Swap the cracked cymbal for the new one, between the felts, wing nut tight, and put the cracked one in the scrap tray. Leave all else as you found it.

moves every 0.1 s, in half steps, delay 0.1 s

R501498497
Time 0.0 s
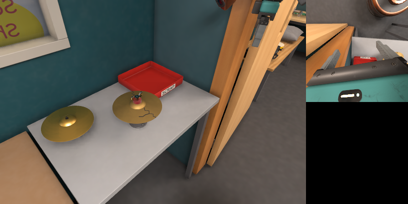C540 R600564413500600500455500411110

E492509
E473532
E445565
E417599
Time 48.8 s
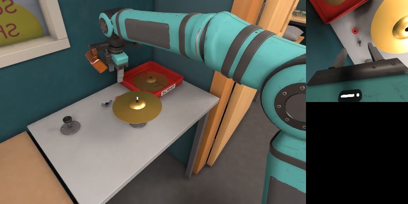C540 R466608420490599512563515424064

R494622537483482483500
R499628516490492490500
R501612501
R503588497497500497500
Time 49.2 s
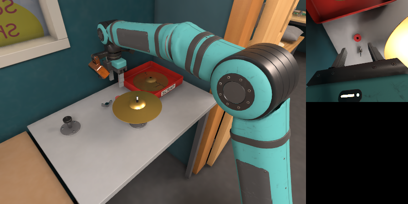C540 R465625427499600501572502430064

R501550496
R500522497
R500504497
hold
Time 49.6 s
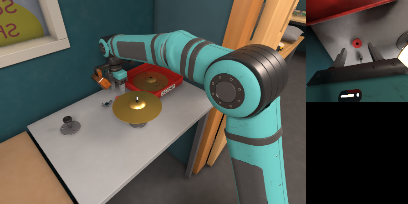C540 R465637427500600500572500430064

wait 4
R500496497
hold
hold
R501516496500500500488
R501538496
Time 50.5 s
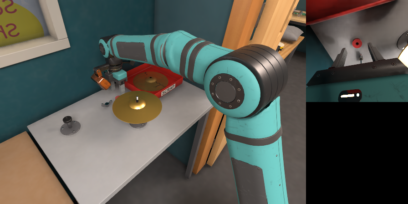C540 R465637427500600500572500430064

R501552496
R500550497
R501532499
hold
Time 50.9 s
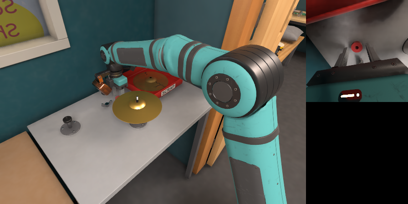C540 R465645427500600499572500430052

R501502499
hold
hold
R500496497501500501474
hold
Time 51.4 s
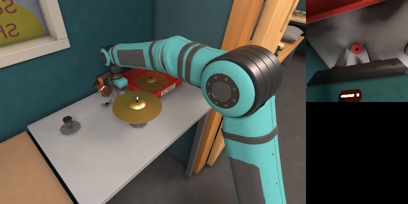C540 R465647427500600499572500430052

hold
hold
R501482499
R501452499
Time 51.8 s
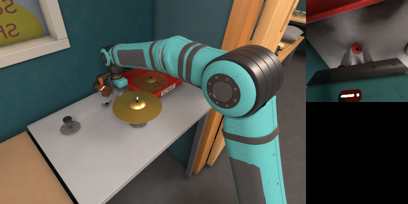C540 R465646427499600500572500430029

R501416499
R500386497
R504374493
R509368486
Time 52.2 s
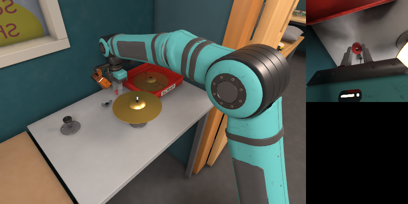C540 R465633427499600500572500430028

R523380466
R539400443
R555424419
R566446402
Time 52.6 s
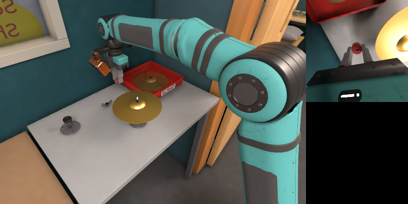C540 R469615421499600500572501430028

R572460396
R574470392
R574472392
R574474392
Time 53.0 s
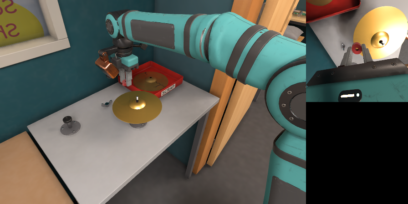C540 R481609405499600500572501430028

R565486406
R546510433
R527522462
R512520483
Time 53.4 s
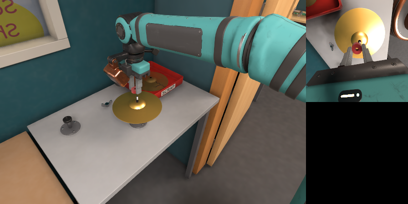C540 R491608391499600500572501430028

hold
hold
hold
R501508499
R503518497
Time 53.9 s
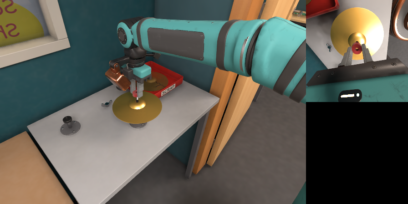C540 R491610389499600500572500430028

R503528497
R503532497
R501532499
R501530499
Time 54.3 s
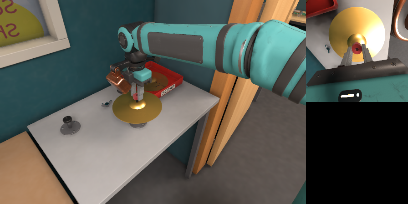C540 R492614389499600500572500430028

R500522497
hold
hold
hold
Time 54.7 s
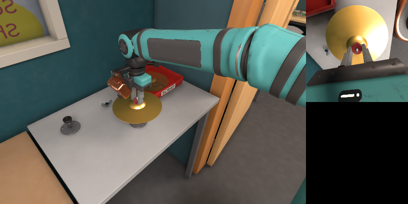C540 R492618389499600500572500430029

R501498499500500500519
hold
hold
hold
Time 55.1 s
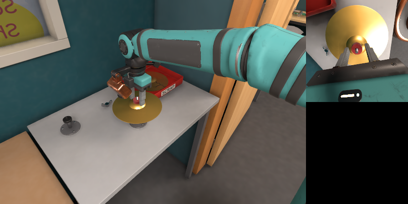C540 R492618390499600500572500430047

R500490497
R499460499
R491432503500502500500
R464430524500510500500
R430454546500520500500
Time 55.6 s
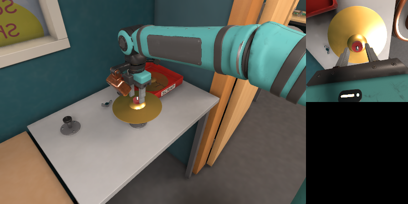C540 R491614390499600500572500430047

R401486565500528500500
R388508573500532500500
R384518574500532500500
R384526574500532500500
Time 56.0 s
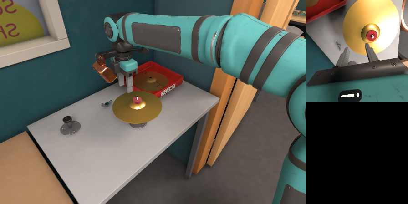C540 R478609399500600500562500421047

R390540572500530500500
R401560565502528501500
R427588546502520501500
R455608526502512501500
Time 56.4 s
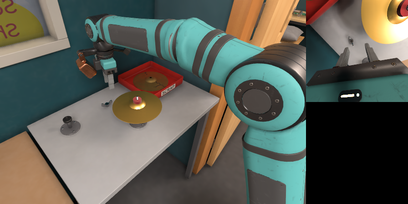C540 R459615411500600499547499412047

R480608510
R494588504
R500556500
hold
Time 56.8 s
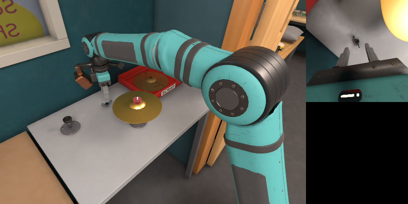C540 R453632415500600500542500409047

hold
hold
hold
R501520498500500500508
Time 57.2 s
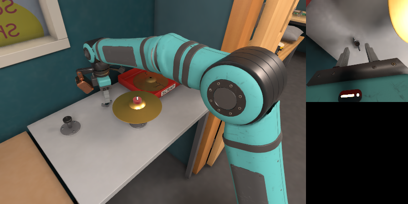C540 R453636415500600500542500409047

R499542497
R499558497
R499554497
R502536496
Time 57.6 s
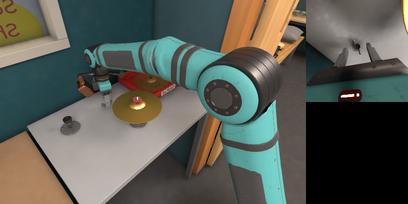C540 R453643415500600500542500409055

hold
hold
hold
hold
R501498498500500500460
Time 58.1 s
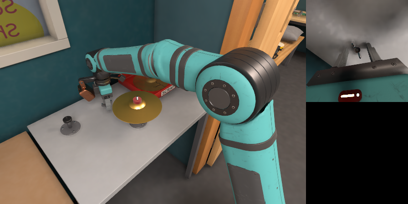C540 R453647415500600500542500409055

R501498498500500500460
R501498498500500500460
R499496497500500500470
hold
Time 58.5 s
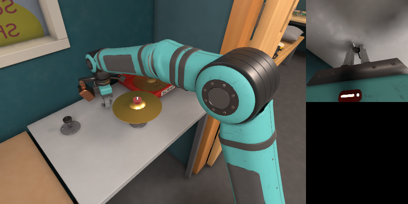C540 R453647415500600500542500409018

hold
R501480498
R501450498
R501414498
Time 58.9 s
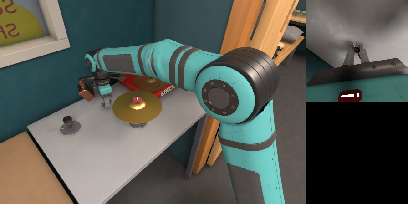C540 R453646415500600500542500409017

R501386498
R507374494502498501500
R514370489502494501500
R532380478500482500500
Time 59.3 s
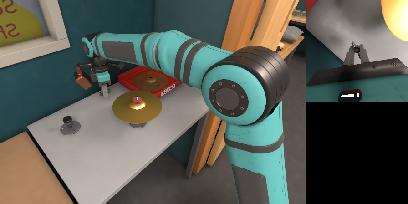C540 R453628415500600500542500409017

R556398460500466500500
R582422445500452500500
R598446434500444500500
R604462428501438498500
